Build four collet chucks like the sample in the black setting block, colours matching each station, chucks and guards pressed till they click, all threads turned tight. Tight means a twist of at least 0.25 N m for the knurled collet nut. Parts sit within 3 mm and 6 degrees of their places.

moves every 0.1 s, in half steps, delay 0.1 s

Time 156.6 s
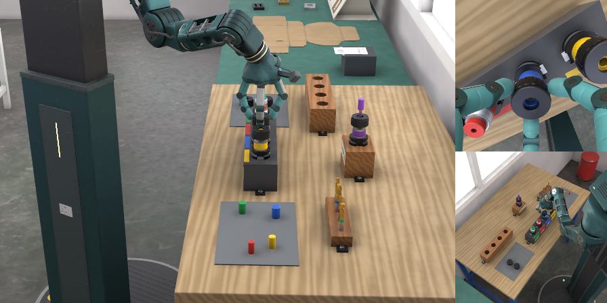C526 R519683679499600499414499449042t500470652i525515652m475514652e460638719

R502498499502406499500t500499500
R500498500503444501500t500509497i488493495m512493495
R500498500501492502500t500518493i477487488m523487488
R500500500498550501500t500522491i471483484m528484484
R500498500497592499500t500519492i474485486m526485486
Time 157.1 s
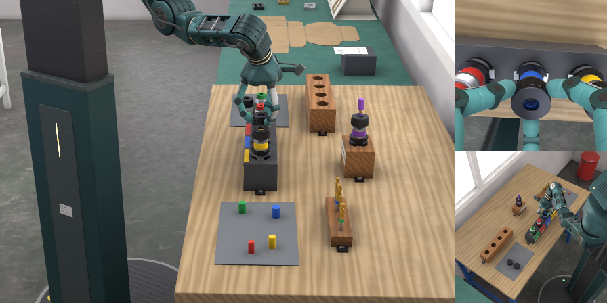C526 R520683678499600500447500415037t500473651i523513651m477513651e466628712

R500498500499606498500t500517493i477487488m524486487
R500498500499608498500t500515494i479488489m521488489
R500498500500608500500t500513495i481489491m519489491
R500498500500608500500t500512496i482490492m518490492
R498498501497608499500i483490492m517490492
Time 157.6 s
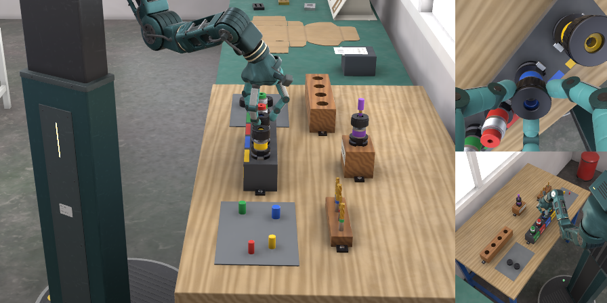C526 R520683678499600501400499498037t500473651i523513651m477513651e458641722

R500498500497594499500t500508497i489494495m512493495
R500500500497556499500t500502499i497498499m503498499
R500500500500508500500t500499500i501500500m499500500
R498500501501450502500t500499500
R498500501501410502500
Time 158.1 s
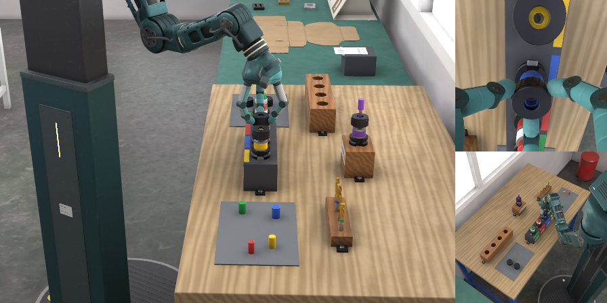C526 R520683678500600500410500543040t500472652i525514652m475514652e457645729

R500500500500394500500
R500500500502392499500t500501499
R500500500502392499500
R500500500502392499500
R500500500501392502500
